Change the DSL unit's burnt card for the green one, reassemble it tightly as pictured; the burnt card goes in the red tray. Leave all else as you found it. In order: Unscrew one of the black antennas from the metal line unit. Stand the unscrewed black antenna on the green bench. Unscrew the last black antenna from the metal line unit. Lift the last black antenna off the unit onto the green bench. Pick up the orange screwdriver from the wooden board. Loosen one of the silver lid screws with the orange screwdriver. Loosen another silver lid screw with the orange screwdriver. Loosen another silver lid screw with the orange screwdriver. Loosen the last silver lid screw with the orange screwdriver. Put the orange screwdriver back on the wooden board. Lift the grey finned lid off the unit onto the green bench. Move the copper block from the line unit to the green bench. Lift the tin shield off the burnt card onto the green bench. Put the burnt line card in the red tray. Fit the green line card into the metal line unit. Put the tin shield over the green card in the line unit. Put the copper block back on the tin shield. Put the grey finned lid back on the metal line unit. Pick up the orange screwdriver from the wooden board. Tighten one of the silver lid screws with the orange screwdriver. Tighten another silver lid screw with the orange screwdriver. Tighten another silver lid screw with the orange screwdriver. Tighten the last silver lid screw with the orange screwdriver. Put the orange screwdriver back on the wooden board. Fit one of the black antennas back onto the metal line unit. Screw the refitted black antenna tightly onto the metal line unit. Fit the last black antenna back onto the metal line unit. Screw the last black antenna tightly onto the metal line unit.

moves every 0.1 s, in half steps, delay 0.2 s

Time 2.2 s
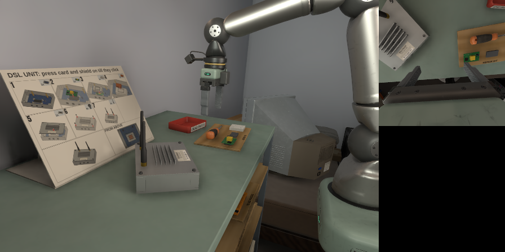C516 R521543444500600500542500591110e605461420

hold
R500496500
R500486500e500484500
R500470500e500468500
R500458500e500460500
R500450500e501460499
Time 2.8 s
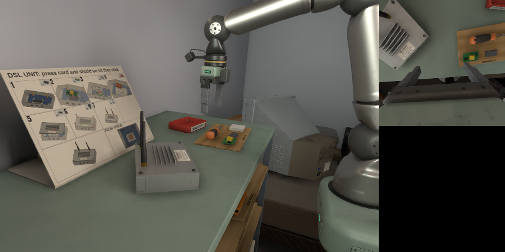C516 R521540444500600500542500591110e605460420

R500452500e501460499
R500460500e500460500
R500460500e500460500
R500460500e500460500
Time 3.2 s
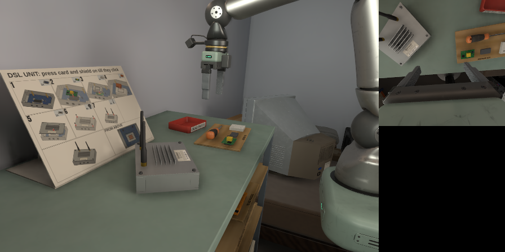C516 R521531444500600500542500591110e605451420

R500462500e500460500
R500462500e499460501
R500460500e500460500
R500460500e500460500
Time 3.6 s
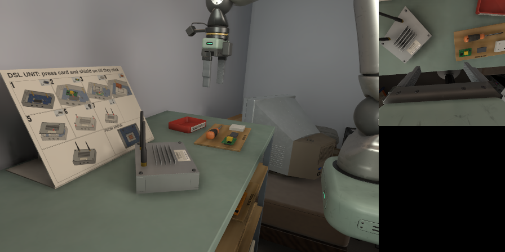C516 R521521444500600500542500591110e605442420

R500466500e499460501
R500478500e496466501
hold
hold
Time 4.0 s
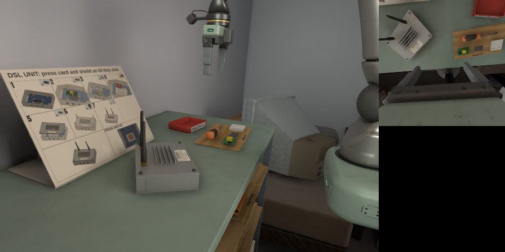C516 R521513444500600500542500591110e605433420

hold
hold
hold
B500502500
B500511500
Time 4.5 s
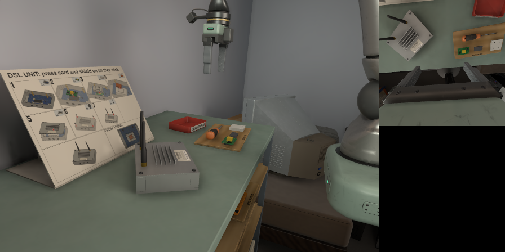C516 R521513444500600500542500591110e605431420

B500525500
B500540500
B500550500
B500556500
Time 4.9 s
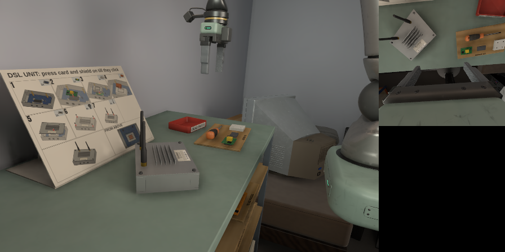C516 R518513437500600500542500591110e603431415

B500556500
B500550500
B500540499
B500526499
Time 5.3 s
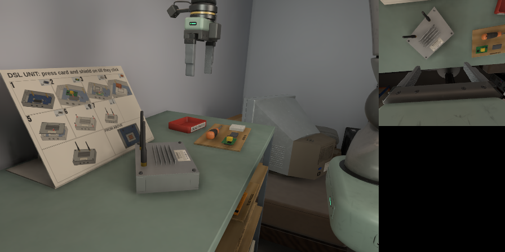C516 R507513415500600500542500591110e593431394

B500511500
hold
hold
hold
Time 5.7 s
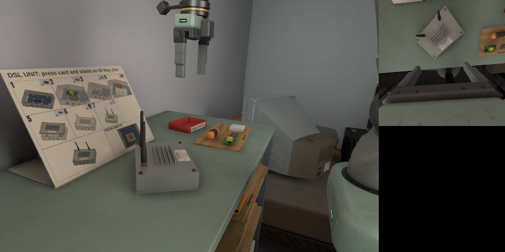C516 R503513406500600500542500591110e588431382

hold
hold
R490508495500518500460
R479518492500540500460
R471524489500566500460
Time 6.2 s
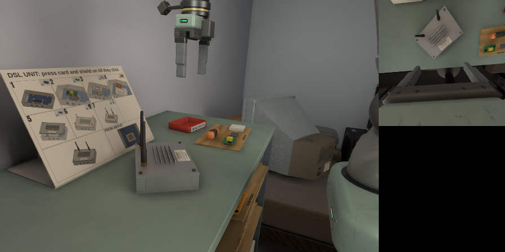C516 R504513407500600500542500591110e588431383

R469526487500588500460
R468528486500598500469
R465530486500600500500
R464530487501602501500
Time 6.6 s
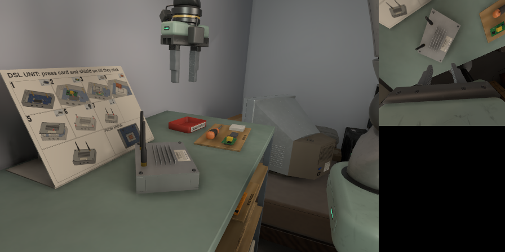C516 R498517404500600500579500561032e582433383

R465530486500602500500
R464530484500600500500
R464530484501602501500
R465528486501602501500
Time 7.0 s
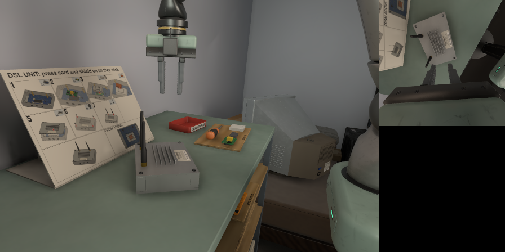C516 R490524401501600500599499488030e573436381

R468526486499602501500
R469528487499600501500
R471526489500594500500
R474522489500574500500
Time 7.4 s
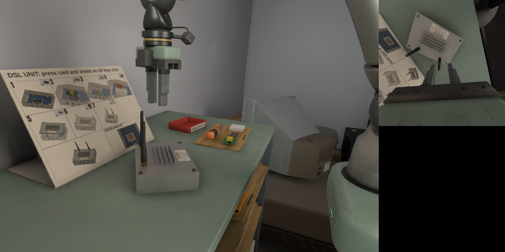C516 R483530398500600500563499422030e565441377

R478518491501550501500
R486512494501526501500
R492506497
hold
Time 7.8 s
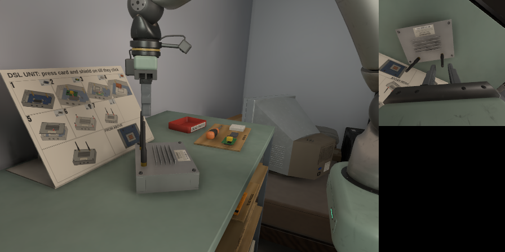C516 R477535396500600499514499401030e558445373

hold
R500500500
hold
R500504500
R500528500
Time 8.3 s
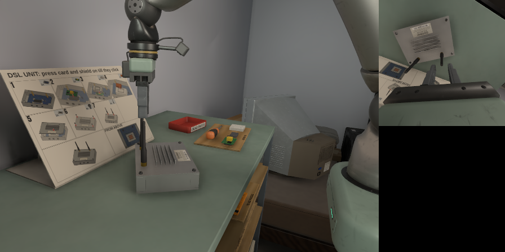C516 R476536395500600500507500400030e557445373

R500554500
R500574500
R500582500
R500574500
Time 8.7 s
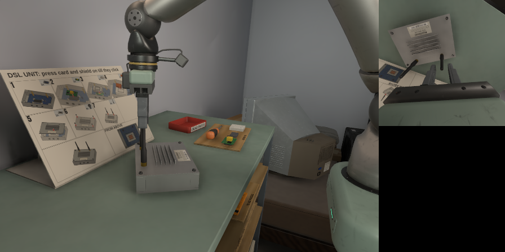C516 R476544395500600500507500400030e555447372

R500556500
R500532500500500500500
R500514500
hold
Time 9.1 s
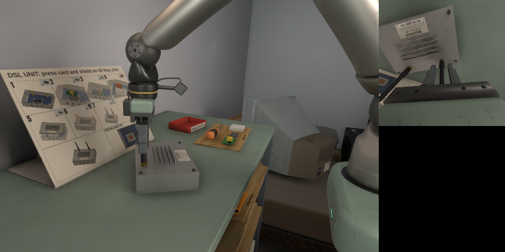C516 R476558395500600500507500400030e549452372

hold
R500500500500500500470
hold
hold
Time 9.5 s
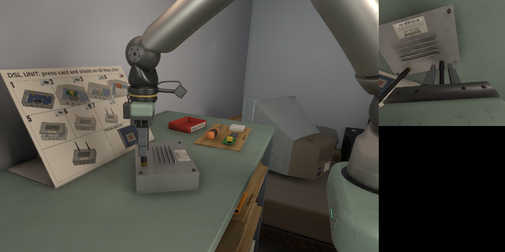C516 R476560395500600500507500400027e549452372

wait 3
R500500500500450500500
R500500500500400500500
R500500500500384500500
R500500500500384500500
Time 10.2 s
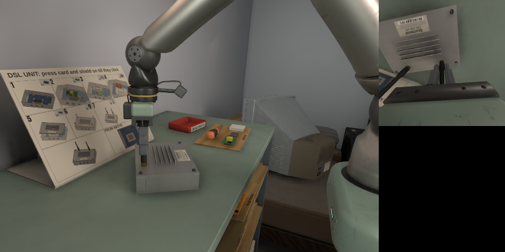C516 R476560395500600500512500401014e549452374

R500500500500384500500
R500500500500382500500
R500500500500382500500
R500500500500382500500
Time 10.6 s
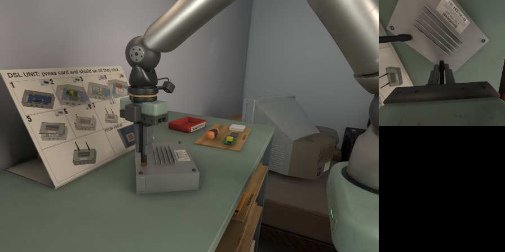C516 R476560395500600500590500456014e550451381

R500500500500382500500
R500500500500384500500
R500500500500384500500
R500500500500382500500
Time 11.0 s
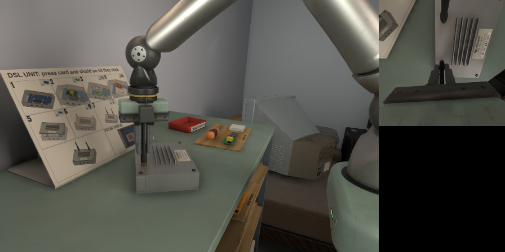C516 R476560395500600500590500543014e551451388

R500500500500382500500e503508541
R500500500500384500500
R500500500500384500500
R500500500500382500500
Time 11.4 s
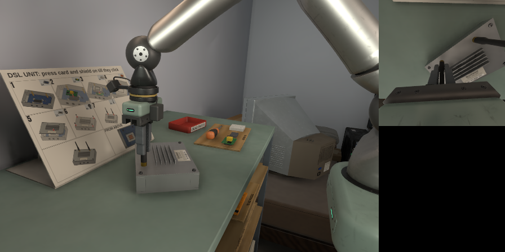C516 R476560395500600500533500594014e552452396

R500500500500382500500
R500500500500384500500
R500500500500384500500
R500500500500382500500
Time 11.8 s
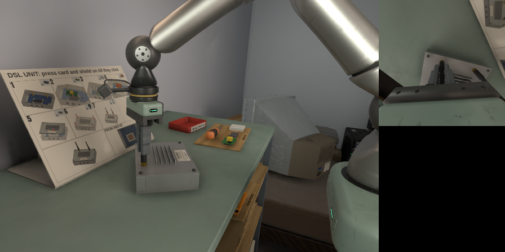C516 R476560395500600500438500578014e553454404

R500500500500382500500e502520544
R500500500500384500500
R500500500500384500500
R500500500500382500500
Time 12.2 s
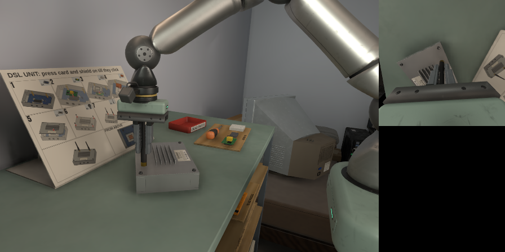C516 R476560395500600500400500500014e553457412

R500500500500382500500
R500500500500392500511
R500500500500434500500
R500502500500476500500
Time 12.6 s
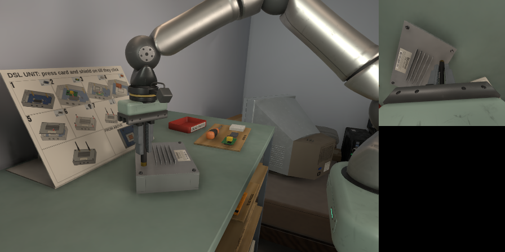C516 R476560395500600500429500430014e554462420

hold
R500500500499510499500
R500500500499552499500
R500500500500594500500e500482476
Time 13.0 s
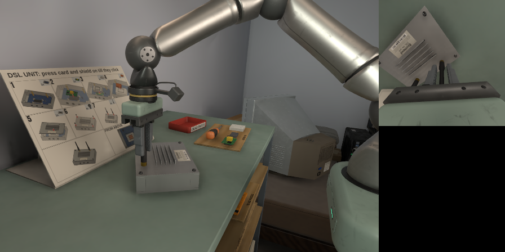C516 R476560395500600500464500407025e554464423

R500500497501614501500
R500500500500618500500
R500500500500618500500
R500498500500616500500
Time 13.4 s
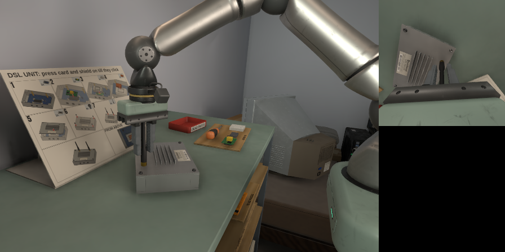C516 R476560395500600500417500444025e553461418

R501498499500616500500
R500500500500618500500
R500500500500618500500
R500500500500616500500
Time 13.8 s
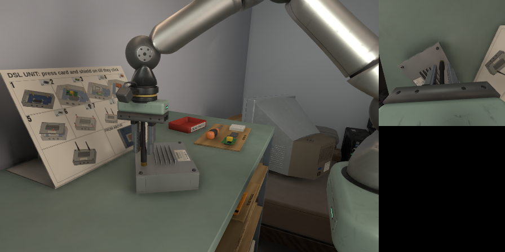C516 R476560395500600500404500530025e553456409

R500500500500616500500e496492469
R500500500500618500500
R500500500500618500500
R500500500500616500500
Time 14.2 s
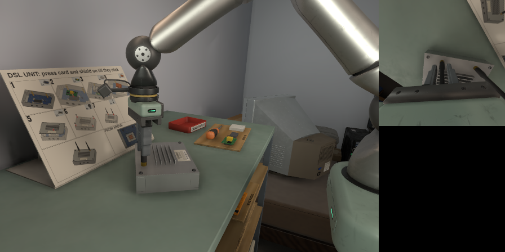C516 R476560395500600500464500593025e553453401

R499500501500618500500
R500498500500618500500
R499500499500616500500
R500500500500616500500
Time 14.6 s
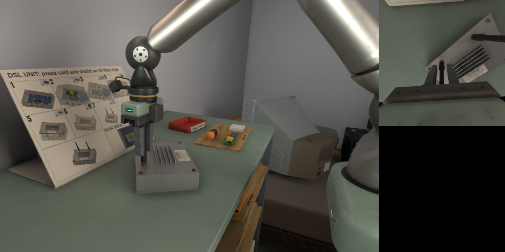C516 R476560395500600500540500591025e552452393

R500500500500616500500
R501500499500618500500
R500502500500618500500
R500500500500608500475e497502476
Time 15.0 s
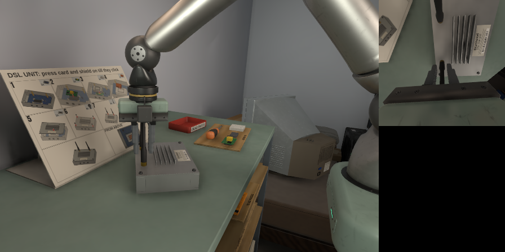C516 R476560395500600500597500526025e551451385

R500500500500566500500
R501500501500524500500
hold
hold
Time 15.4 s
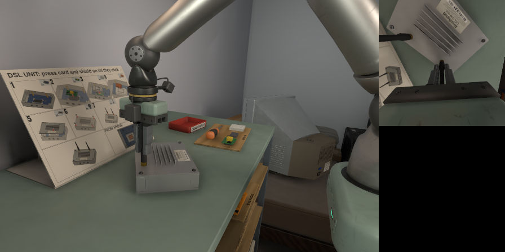C516 R476560395500600500585500447014e550451380

hold
R501500501500450500500
R501500501500400500500
R501500501500382500500
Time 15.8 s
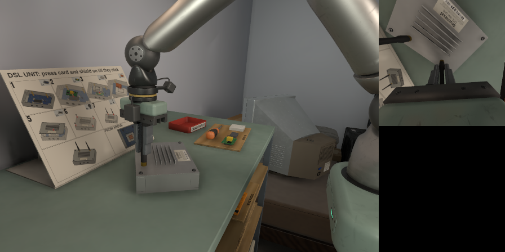C516 R476560395500600500582500443014e550451380

R501500501500380500500
R500500500500382500500
R499500501500384500500
R499500501500382500500
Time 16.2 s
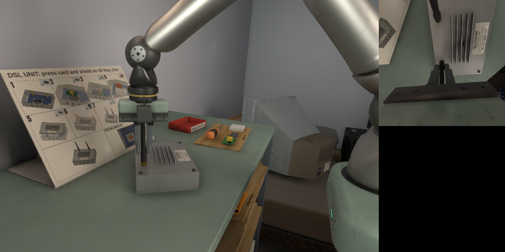C516 R476560395500600500598500522014e551451386

R499500501500382500500
R499500501500384500500
R499500501500384500500
R497500500500382500500e504510543
